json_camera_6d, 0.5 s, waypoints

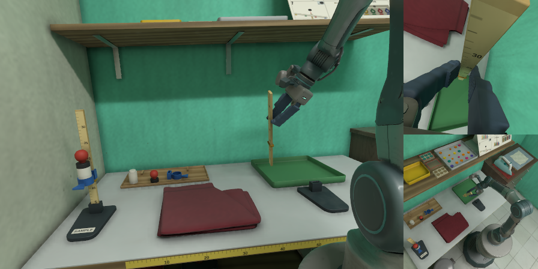R 257 -59 759, -47 73 50, -7 -60 80, 23. Base. Camera 1196, -4 -98 -21
{"arm": {"position": [0.257, -0.059, 0.759], "rotation": [-0.879, -0.340, -0.335, -0.072, -0.598, 0.798], "gripper": 0.023}, "base": [0.000, 0.000, 0.000]}

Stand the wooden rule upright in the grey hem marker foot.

{"arm": {"position": [0.331, -0.074, 0.728], "rotation": [-0.772, -0.583, 0.252, 0.560, -0.438, 0.704], "gripper": 0.000}, "base": [0.000, 0.000, 0.000]}
